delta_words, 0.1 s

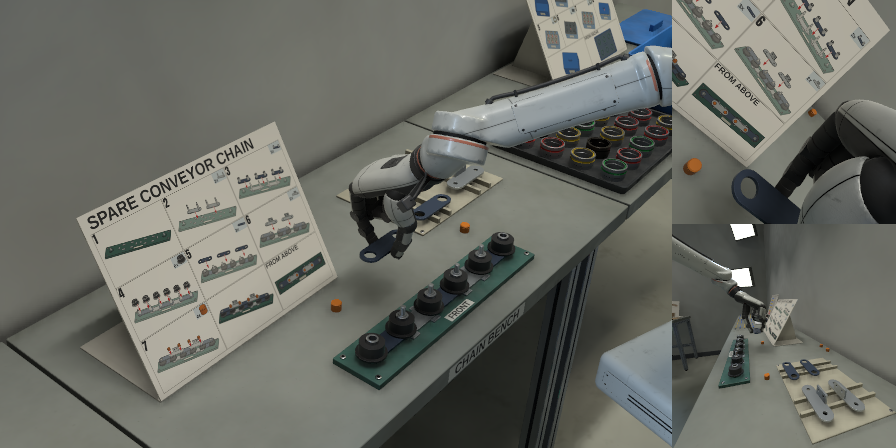R 107 854 1283, 10 98 14, -77 -2 64, 16, tips 22 39 176, 22 90 177, 9 63 90, -14 60 80, -31 59 72. Base. Camera 968, 2 54 84, 100 -3 0

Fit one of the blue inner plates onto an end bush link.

R down 2 near 55 tipnear 1 close 15t502522494i503480494m500500500r500500500l501500500
